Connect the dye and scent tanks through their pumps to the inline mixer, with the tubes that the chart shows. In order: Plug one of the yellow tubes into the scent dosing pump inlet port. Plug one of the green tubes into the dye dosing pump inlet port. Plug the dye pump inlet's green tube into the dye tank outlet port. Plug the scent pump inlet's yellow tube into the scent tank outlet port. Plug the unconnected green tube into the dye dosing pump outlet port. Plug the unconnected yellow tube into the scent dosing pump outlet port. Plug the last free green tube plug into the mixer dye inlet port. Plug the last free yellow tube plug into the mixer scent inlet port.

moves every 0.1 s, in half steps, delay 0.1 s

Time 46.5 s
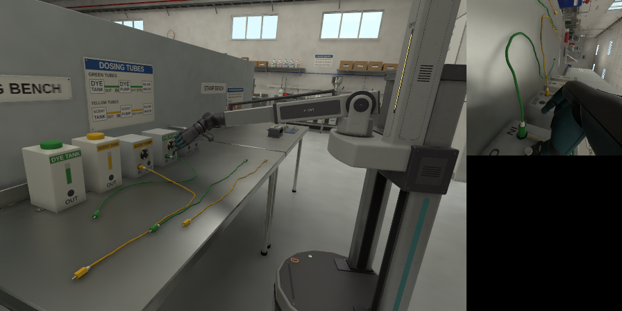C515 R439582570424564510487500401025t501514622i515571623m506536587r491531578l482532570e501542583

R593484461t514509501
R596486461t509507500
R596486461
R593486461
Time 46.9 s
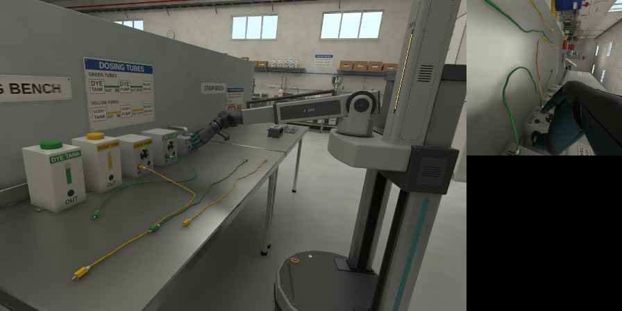C515 R461579561424564510488500401016t515523622i515571623m506536587r491531578l482532570e523538574

R586488463
R569492472
R544496482
R519500493
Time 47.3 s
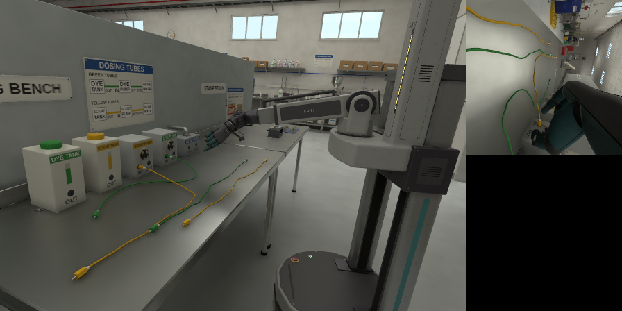C515 R476576554424564510488500401015t515523622i515571623m506536587r491531578l482532570e538536568

hold
hold
hold
hold
hold
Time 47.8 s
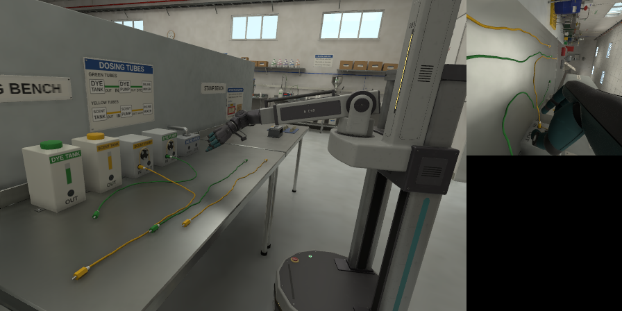C515 R476577554424564510488500401015t515523622i515571623m506536587r491531578l482532570e538536568

Rt500498500i499504500
Rt500489502i499513500
Rt500477502i500524498
Rt501475501i501527496
Rt500476498i501520496
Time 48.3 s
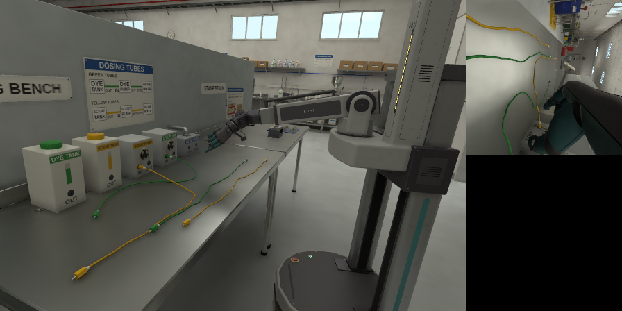C515 R476577554424564510488500401045t515505624i515593622m506536587r491531578l482532570e538536568

hold
hold
hold
hold
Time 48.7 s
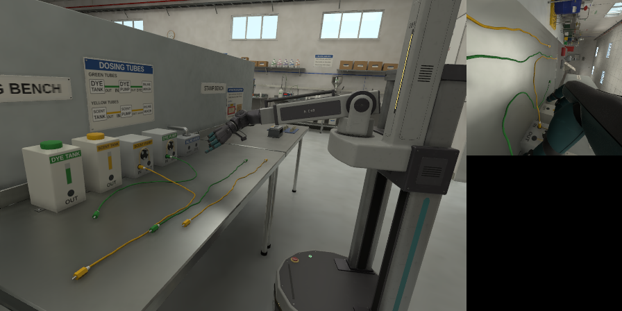C515 R476577554424564510488500401064t515490622i516603619m506536587r491531578l482532570e538536568

B501503500
B504508500
B508514500
B511521500
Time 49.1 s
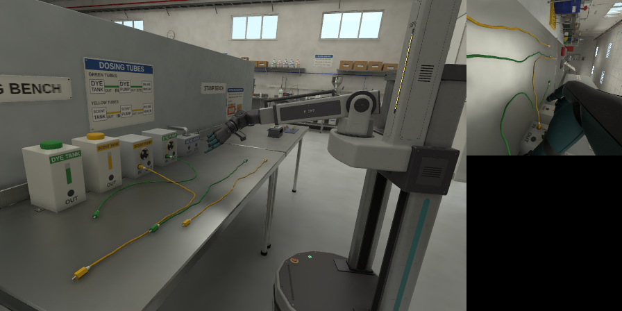C515 R474576551424564509488500401065t515490622i516603619m506536587r491531578l482532570e536536565

B513528500
B516534500
B519539500
B522544501
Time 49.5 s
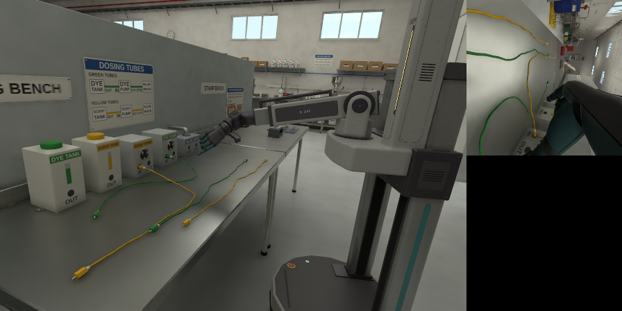C515 R466577537424564509488500401065t515490622i516603619m506536587r491531578l482532570e527536551

B524549501
B526553500
B527556500
B529559500
